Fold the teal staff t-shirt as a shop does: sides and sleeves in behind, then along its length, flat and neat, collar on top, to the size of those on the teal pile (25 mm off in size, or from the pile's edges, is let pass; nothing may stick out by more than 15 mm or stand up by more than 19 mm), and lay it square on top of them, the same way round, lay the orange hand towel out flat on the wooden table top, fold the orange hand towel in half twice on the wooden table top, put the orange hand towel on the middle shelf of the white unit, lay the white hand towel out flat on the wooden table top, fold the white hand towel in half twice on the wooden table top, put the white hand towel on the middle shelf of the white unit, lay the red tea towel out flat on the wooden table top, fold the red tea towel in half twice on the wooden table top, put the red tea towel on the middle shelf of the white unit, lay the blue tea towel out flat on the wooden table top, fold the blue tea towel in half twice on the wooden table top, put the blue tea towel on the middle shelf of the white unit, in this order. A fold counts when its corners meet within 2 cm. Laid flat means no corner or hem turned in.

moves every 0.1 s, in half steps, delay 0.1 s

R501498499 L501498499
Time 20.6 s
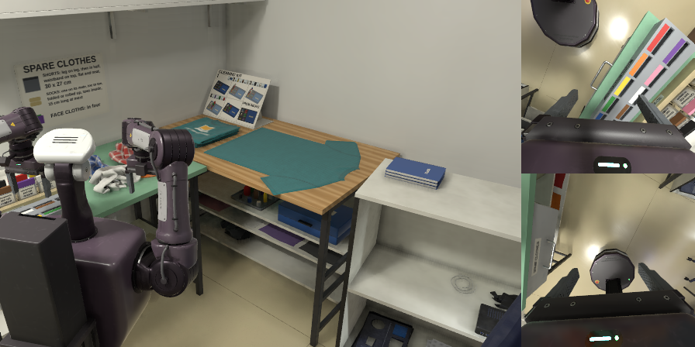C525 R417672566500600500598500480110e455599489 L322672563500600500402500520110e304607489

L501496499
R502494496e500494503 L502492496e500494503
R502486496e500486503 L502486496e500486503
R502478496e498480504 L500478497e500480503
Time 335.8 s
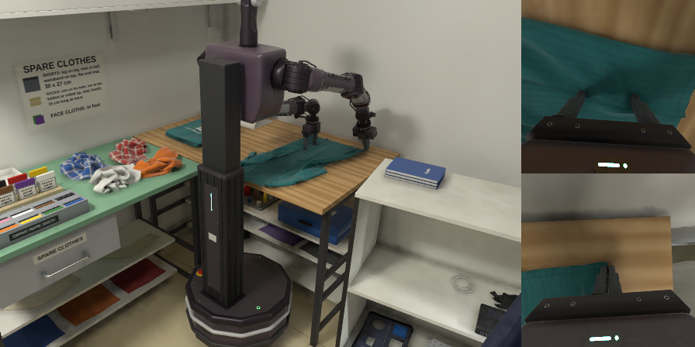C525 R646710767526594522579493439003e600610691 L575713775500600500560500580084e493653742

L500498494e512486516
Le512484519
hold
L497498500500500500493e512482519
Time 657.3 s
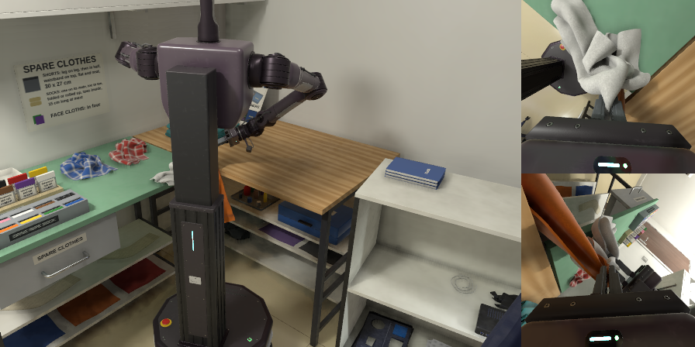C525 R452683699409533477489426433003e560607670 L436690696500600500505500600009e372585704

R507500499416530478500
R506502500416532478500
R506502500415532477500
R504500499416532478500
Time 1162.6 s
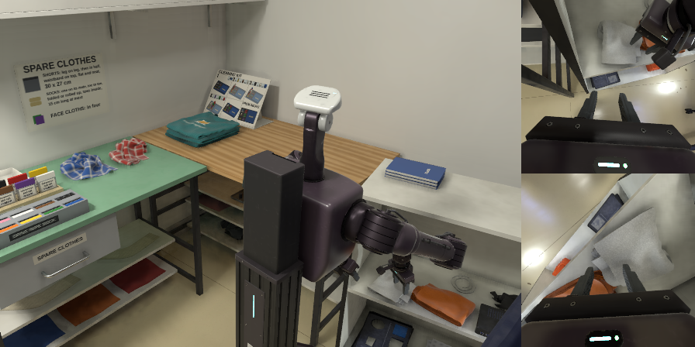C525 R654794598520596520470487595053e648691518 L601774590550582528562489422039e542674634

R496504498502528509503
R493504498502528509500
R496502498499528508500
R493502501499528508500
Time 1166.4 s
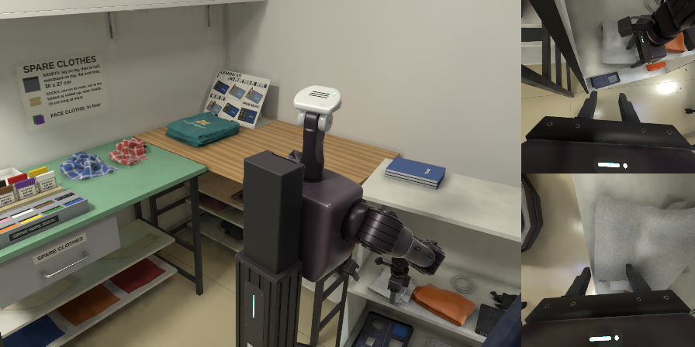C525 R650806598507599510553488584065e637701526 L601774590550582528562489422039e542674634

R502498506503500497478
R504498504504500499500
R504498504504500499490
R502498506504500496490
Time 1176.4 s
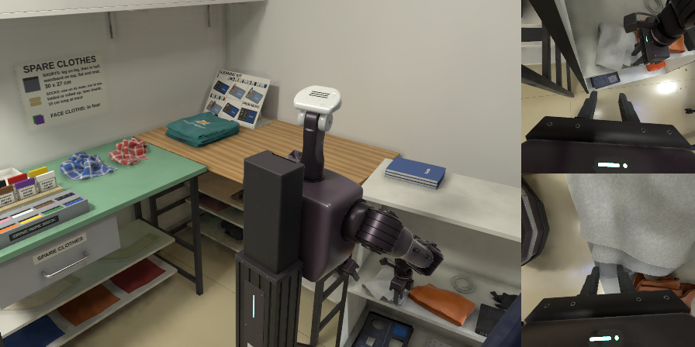C525 R652807594504600504564494576032e636702526 L601774590550582528562489422039e542674634

R504498504
R503498503501500499494
R504498504503500497500
R503498503504500496494
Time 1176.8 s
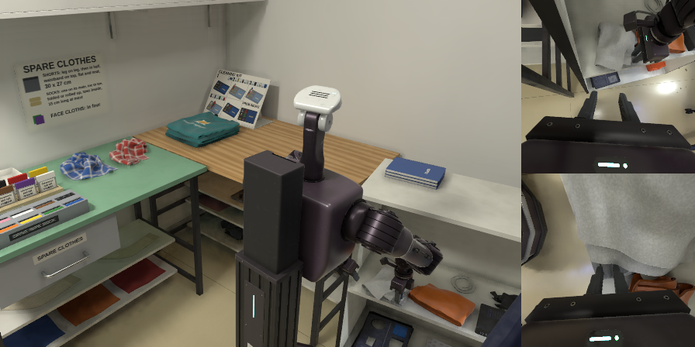C525 R653807595505600506564492576018e636702526 L601774590550582528562489422039e542674634

R503498503504500496500
R504498504504500496494
R504498504506500495494
R503498503507500493500
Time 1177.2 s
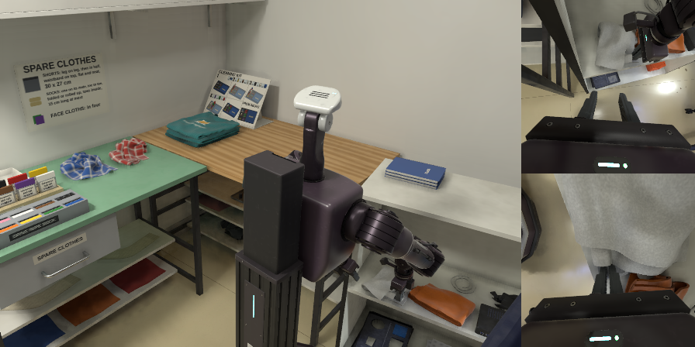C525 R655807597509599510564486576005e637703524 L601774590550582528562489422039e542674634

R503498503506500495500
hold
hold
hold
R499492499
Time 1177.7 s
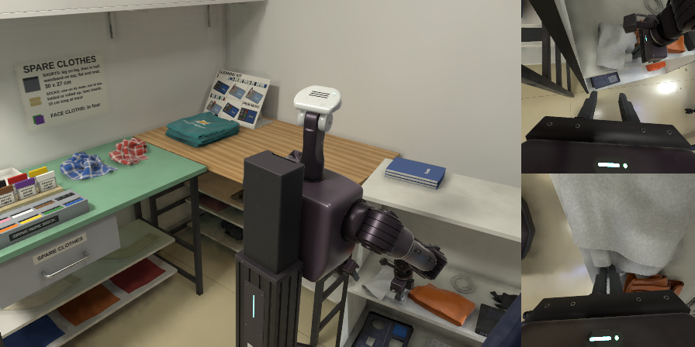C525 R655807597510599512564484576005e638703522 L601774590550582528562489422039e542674634

R499486499
R501480499
R501478499
R503482497
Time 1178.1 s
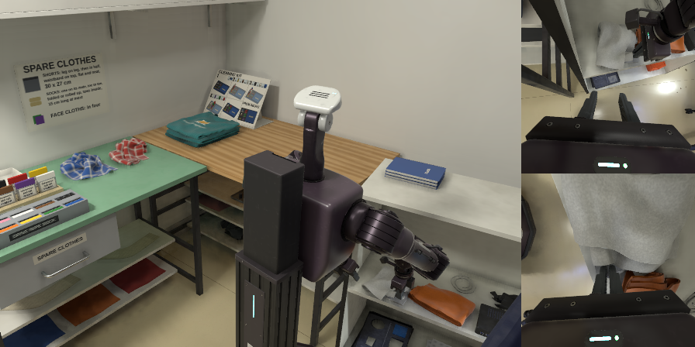C525 R655803597510599512564484576005e640702521 L601774590550582528562489422039e542674634

R506490498
R513494494
R518494490
R518496490
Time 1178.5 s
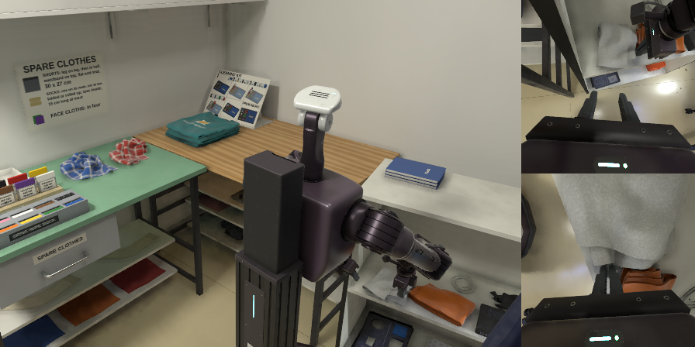C525 R658802596510599512564484576005e641701519 L601774590550582528562489422039e542674634

R515498492
R512504492
R507508493
R504510496
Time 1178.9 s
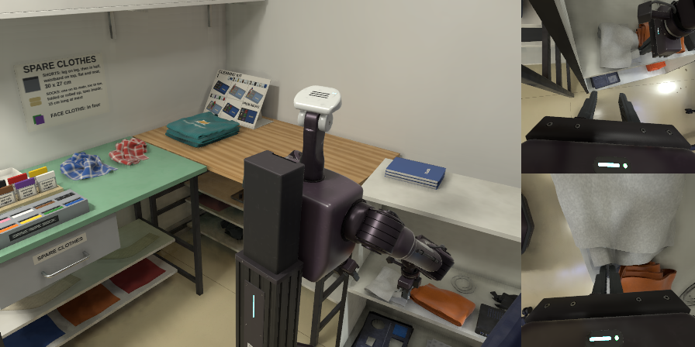C525 R661803594510599512564484576005e641701519 L601774590550582528562489422039e542674634

R501508499
R499506499
hold
hold
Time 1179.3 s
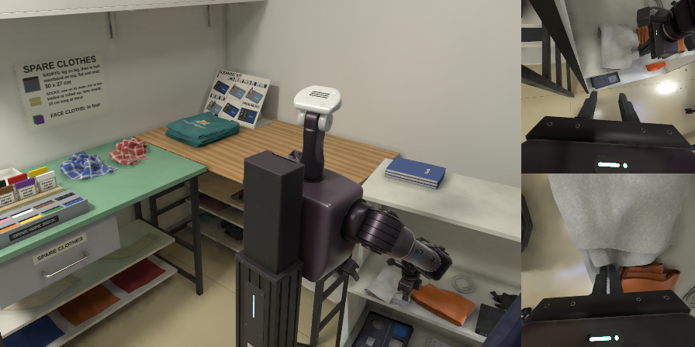C525 R661805594510599512564484576005e640702520 L601774590550582528562489422039e542674634

hold
R499488499
R499478499e511488498
R499470499
R499468499
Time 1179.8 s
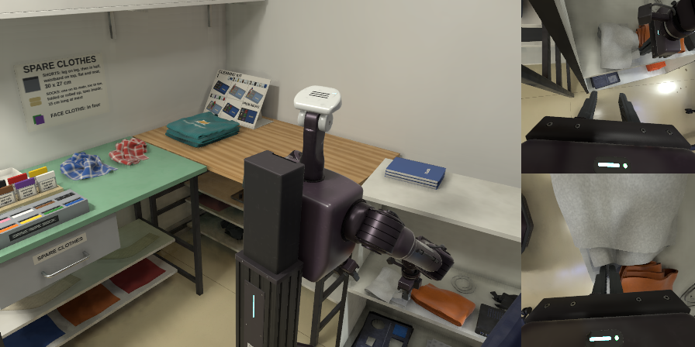C525 R661802594511599512563484576005e643700518 L601774590550582528562489422039e542674634

R496472498
R499478499
R499486499
R501494499
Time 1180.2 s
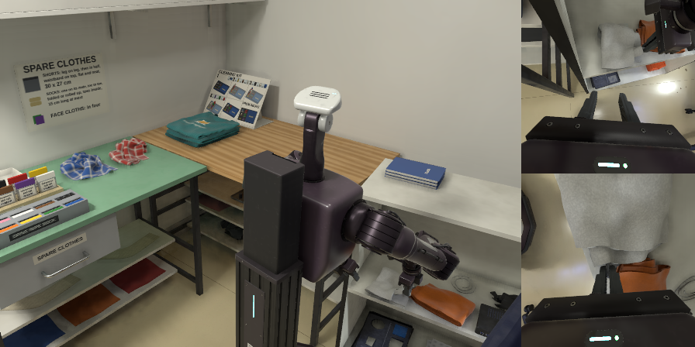C525 R661797594510599512564484576005e644699517 L601774590550582528562489422039e542674634

R508500491
R512504487
R511508488
R507508493
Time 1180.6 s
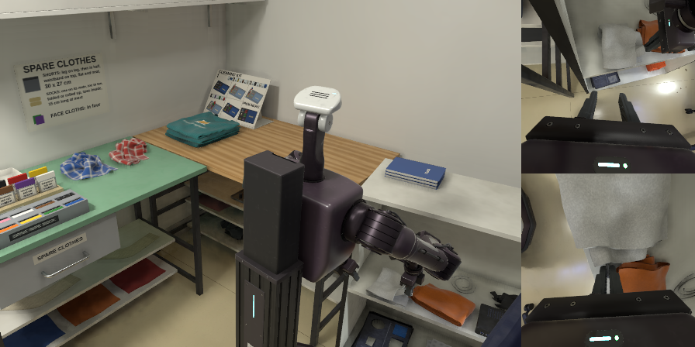C525 R663798592510599512564484576005e645699516 L602774590550582528562489422039e542674634

R502510496
R499514499
R499518499
R499520499
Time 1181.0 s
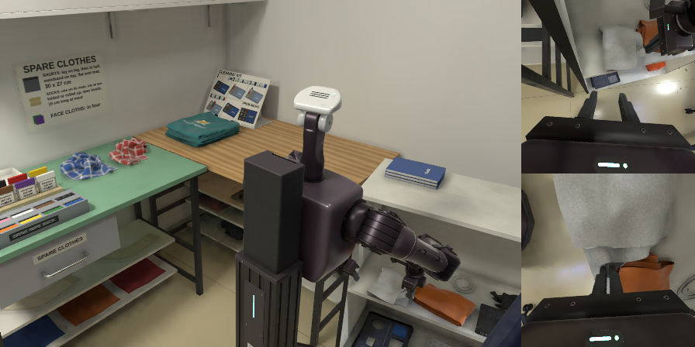C525 R664801592510599512564484576005e644700517 L601774590550582528562489422039e542674634

R499518499
R499512499501500499500
R499506499
hold
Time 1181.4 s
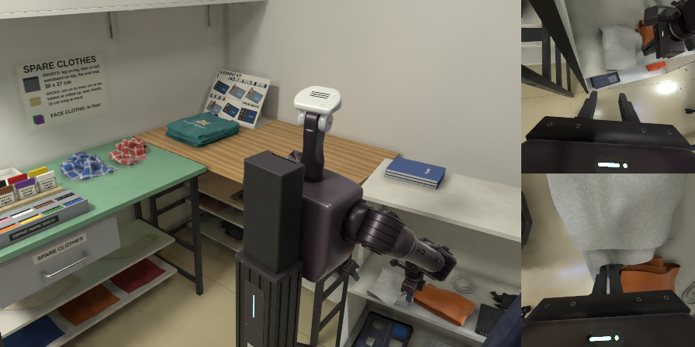C525 R664805592511599512564484575005e643701517 L601774590550582528562489422039e542674634

hold
hold
R499496499500500500507
R496496496500500500519
R496496493
